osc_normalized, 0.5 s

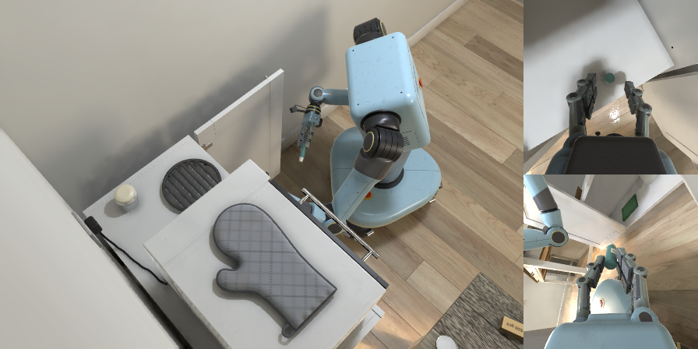R 351 -17 411, 23 93 -30, 45 -37 -81, 20. L 660 362 503, 56 12 -82, 23 -97 2, 48. Camera 473 1041 2005, 3 -50 -87, -100 -3 -1

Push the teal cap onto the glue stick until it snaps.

[0.000, 0.000, 0.000, 0.000, 0.000, 0.000, 1.00, 0.035, 0.016, -0.042, 0.014, -0.005, -0.005, 0.08]
